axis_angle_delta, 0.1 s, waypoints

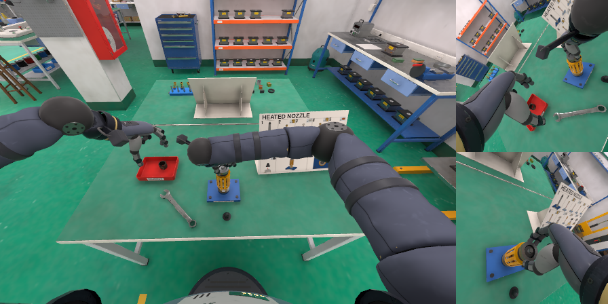R 497 20 186, 0 1 -100, 81 -58 0, 39, tips 14 19 124, 24 73 125, 6 73 125, -10 42 56, -22 42 51. L 466 239 310, 0 0 -100, -87 49 0, 80, tips 15 1 125, 24 -94 126, 6 -94 125, -10 -41 67, -21 -39 60. Base. Head 0 48. Camera 129 0 685, 67 0 -74, 0 -100 0

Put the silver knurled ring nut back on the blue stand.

right position: -0.1 0.2 0.4; rotation: -0.03 0.00 -1.00 26.0; gripper: 2.5; thumb: 0.5 3.2 -0.9; index: -0.2 -1.6 -0.4; middle: 0.0 -1.5 -0.5; ring: 0.0 0.0 0.1; little: 0.1 -0.1 0.1
left position: 0.0 0.0 -0.1; rotation: -0.57 -0.77 0.29 0.5; thumb: 0.0 0.0 0.0; index: 0.0 0.0 0.0; middle: 0.0 0.0 0.0; ring: 0.0 0.0 0.0; little: 0.0 0.0 0.0
base: 0.0 0.0 0.0
head: -0.2 -0.4
